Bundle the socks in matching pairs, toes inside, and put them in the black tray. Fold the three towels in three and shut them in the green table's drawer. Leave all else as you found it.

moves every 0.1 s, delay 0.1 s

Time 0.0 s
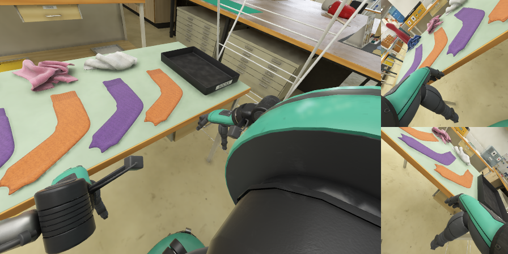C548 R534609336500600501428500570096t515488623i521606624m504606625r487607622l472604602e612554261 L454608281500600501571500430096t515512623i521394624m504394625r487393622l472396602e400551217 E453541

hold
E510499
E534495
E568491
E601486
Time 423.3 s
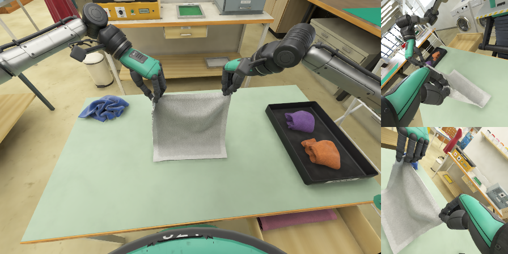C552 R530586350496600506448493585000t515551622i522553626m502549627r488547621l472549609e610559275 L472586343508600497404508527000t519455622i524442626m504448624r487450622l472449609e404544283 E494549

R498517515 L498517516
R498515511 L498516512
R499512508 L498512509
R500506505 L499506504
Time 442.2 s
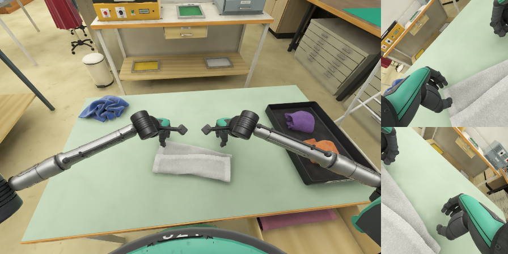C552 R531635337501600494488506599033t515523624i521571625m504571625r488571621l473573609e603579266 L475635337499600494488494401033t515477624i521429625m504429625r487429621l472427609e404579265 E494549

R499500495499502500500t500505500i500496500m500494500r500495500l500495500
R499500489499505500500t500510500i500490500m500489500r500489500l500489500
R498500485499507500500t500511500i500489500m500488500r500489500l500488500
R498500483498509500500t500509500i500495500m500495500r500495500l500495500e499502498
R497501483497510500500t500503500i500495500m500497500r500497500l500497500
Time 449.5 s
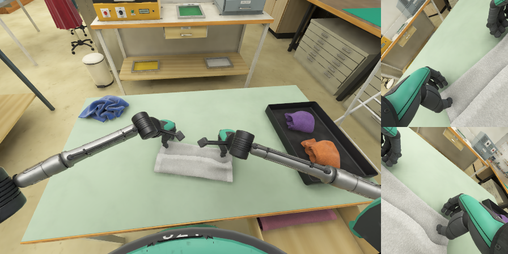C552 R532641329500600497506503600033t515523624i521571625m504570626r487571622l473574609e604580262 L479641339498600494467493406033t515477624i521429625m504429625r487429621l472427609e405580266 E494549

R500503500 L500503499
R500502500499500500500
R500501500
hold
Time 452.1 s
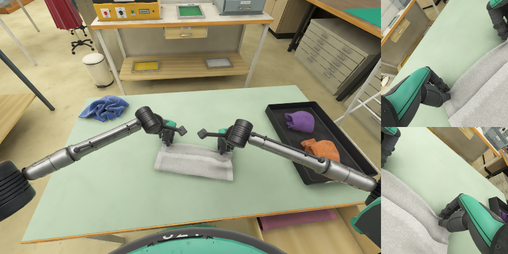C552 R531642329499599484506516599000t515537626i522553626m504552626r487547622l472549610e602581265 L479642339495599485468484407000t514466625i521451625m504450625r487453622l473451609e408579269 E494549

R500500500 L499501500
R500494500502500500500 L499496500501500500500t506457477
R500487500503499500500 L499489499503499499500m502512494
R499480500504498500500e507491501 L500481498504498499500
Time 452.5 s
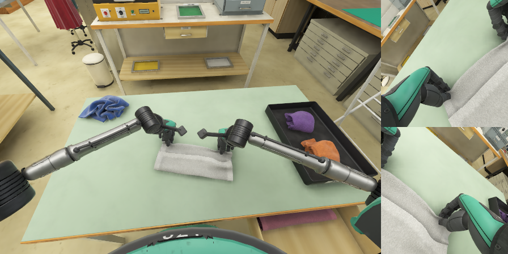C552 R531641329499599485506515599000t515538625i522553626m506552626r487547622l472549610e603580265 L479641339495599486468485407000t515465625i522450625m503450625r487453622l473451609e407578268 E494549

R499475500505497500500e508489503 L500476498504497499500t506457477
R500471502504497500500 L500471498504496499500t506456476
R500469504504497500500 L500470497504495499500
R499467507504496500500 L499468498504495499500e493491501
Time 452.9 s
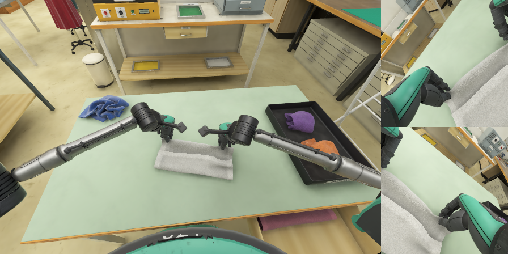C552 R531630330500600491502509600000t515539625i522553626m506552626r487547622l472549610e606576266 L479630338498600492472491404000t515465625i522450626m502451625r487453622l473451609e404577268 E494549

R499467507503495500500 L499468498503495499500
R499467508503495500500 L499468499502494499500
R498468509502495500500 L499469499502494500500
R498469511502495500500 L498468500502494500500
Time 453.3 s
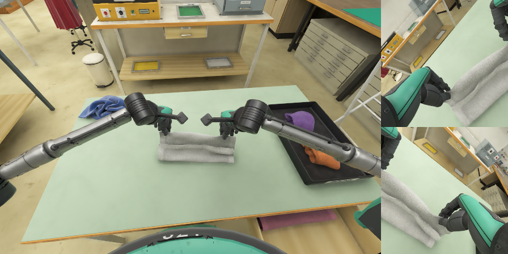C552 R531617333500600497495503600000t515539625i522554626m506552626r487547622l472549610e607572268 L478617338500600496480496402000t514465625i522450626m502451625r487453622l473451609e402574269 E494549

R498469511502495500500 L498468501502494500500
R497469511502494500500 L497468501502494500500
R497469512502494501500 L498469501502495500500
R497470513501495501500 L498468502501495500500
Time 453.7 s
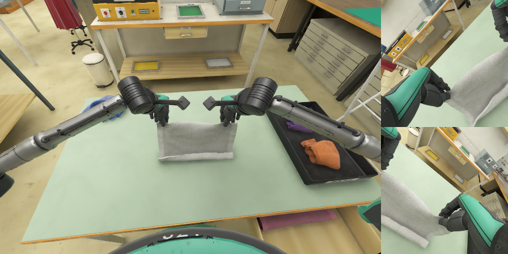C552 R530604338500600499487501599000t515539625i522554626m506552626r487547622l472549610e606569272 L477604338500600499489499401000t514465625i522450626m502451625r487453622l473451609e402571271 E494549

R498470513500496500500 L498469503500495500500e502488511
R498472512500496500500 L498471504500496500500
R498475511500496500500 L498475504500496500500
R498479510500497500500 L499479504500497500500
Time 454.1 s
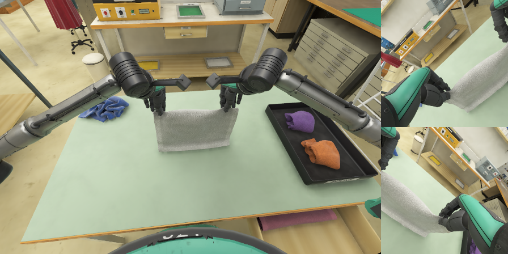C552 R529592343500600500481500598000t516539625i522554626m506552626r487547622l472549610e604566277 L476592339500600500495500400000t514465625i522450626m502451625r487453622l473451609e403566275 E494549

R499484508500498500500e497492508 L500483504500498500500
R500491504 L500490502
L500496501500499500500
R500500499
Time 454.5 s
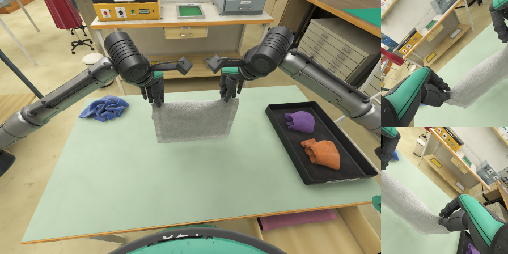C552 R529586346500600500478500598000t516539625i522554626m506552626r487547622l472549610e603564279 L476586341500600500498500400000t514465625i522450626m502451625r487453622l473451609e404565276 E494549

hold
hold
hold
hold
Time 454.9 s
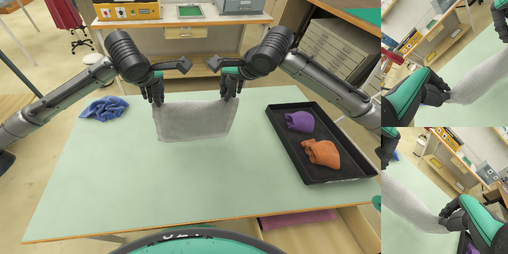C552 R529586346500600500478500598000t516539625i522554626m506552626r487547622l472549610e603564279 L476586341500600500498500400000t514465625i522450626m502451625r487453622l473451609e404565277 E494549

hold
hold
hold
hold
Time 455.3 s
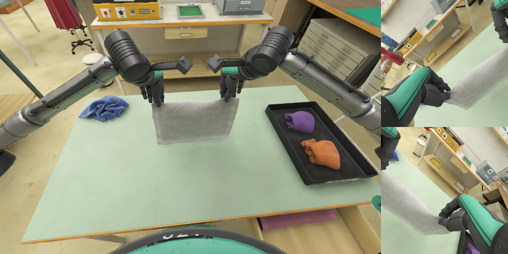C552 R529586346500600500478500598000t516539625i522554626m506552626r487547622l472549610e603564279 L476586341500600500498500400000t514465625i522450626m502451625r487453622l473451609e404565277 E494549

hold
hold
hold
hold
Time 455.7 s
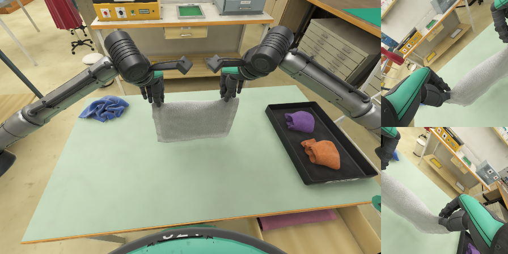C552 R529586346500600500478500598000t516539625i522554626m506552626r487547622l472549610e603564279 L476586341500600500498500400000t514465625i522450626m502451625r487453622l473451609e404565276 E494549

hold
hold
hold
hold
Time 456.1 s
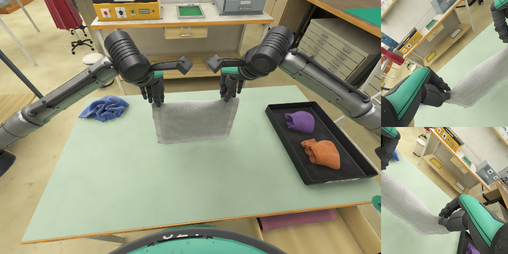C552 R529586346500600500478500598000t516539625i522554626m506552626r487547622l472549610e603564279 L476586341500600500498500400000t514465625i522450626m502451625r487453622l473451609e404565276 E494549

hold
hold
hold
B497500500
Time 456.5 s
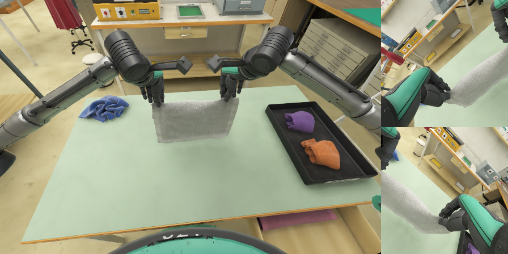C552 R529586346500600500478500598000t516539625i522554626m506552626r487547622l472549610e603564279 L476586341500600500498500400000t514465625i522450626m502451625r487453622l473451609e404565276 E494549

B489499500
R500499499 B478498500
B466497500
L501496494 B455496500
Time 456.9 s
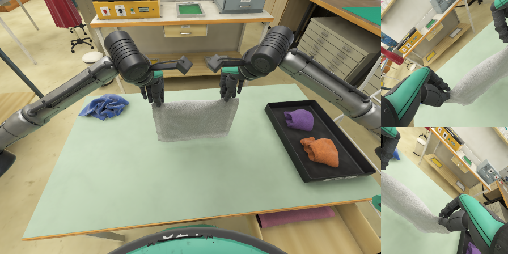C552 R529587346500600499478501598000t516539625i522554626m506552626r487547622l472549610e604564275 L476587340500600499498499400000t514465625i522450625m502451625r487453622l473451609e405564273 E494549

B447495501
B440494501
B435493501
B432493500
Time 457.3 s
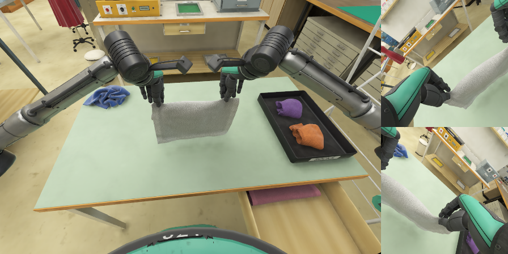C552 R529586346500600500478500598000t516539625i522554626m506552626r487547622l472549610e604564276 L476586341500600500498500400000t514465625i522450625m502451625r487453622l473451609e405565273 E494549

B432494500
B432494500
B435494501
B441494501
